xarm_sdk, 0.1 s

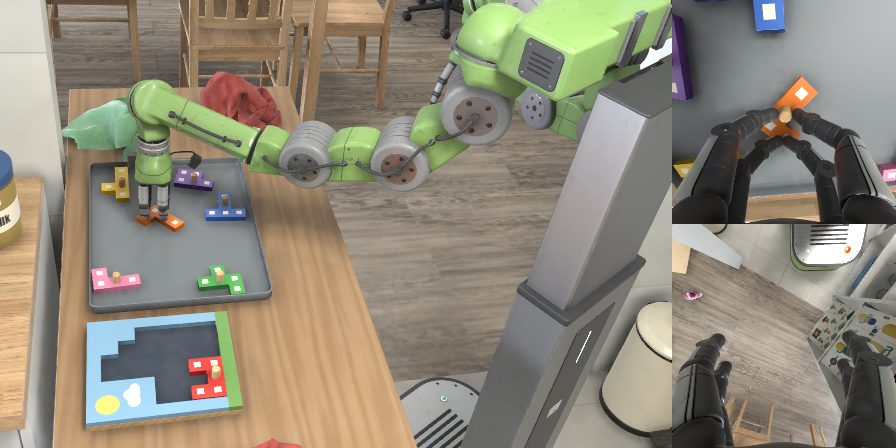R 444 -288 116, 0 0 -100, 0 100 0, 126, tips 18 -74 147, 18 74 147, -18 74 147, -18 -74 147. L 566 507 34, 0 0 -100, -79 61 0, 13, tips 18 15 147, 18 -13 147, -18 -8 147, -18 6 147. Base. Camera -515 1166 1051, 52 -58 -63, -67 -73 12
right.set_servo_cartesian([443.6, -288.1, 116.1, -180.0, -0.1, 180.0])
right.set_gripper_position(850)
right.move_thumb(18.4, -73.8, 146.7)
right.move_index(18.4, 73.6, 146.7)
right.move_middle(-18.4, 73.6, 146.7)
right.move_ring(-18.4, -73.6, 146.7)
left.set_servo_cartesian([565.5, 506.8, 33.5, -180.0, 0.1, -127.5])
left.set_gripper_position(85)
left.move_thumb(18.4, 15.1, 147.0)
left.move_index(18.4, -13.4, 146.9)
left.move_middle(-18.4, -7.6, 147.1)
left.move_ring(-18.4, 6.4, 147.5)
base.move(0.0, 0.0, 0.0)

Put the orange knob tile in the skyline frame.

right.set_servo_cartesian([443.6, -288.1, 116.2, -180.0, 0.0, 180.0])
left.set_gripper_position(0)
left.move_thumb(18.4, 0.1, 141.0)
left.move_index(18.4, 6.6, 137.9)
left.move_middle(-18.4, 9.4, 137.1)
left.move_ring(-18.4, -11.6, 136.5)
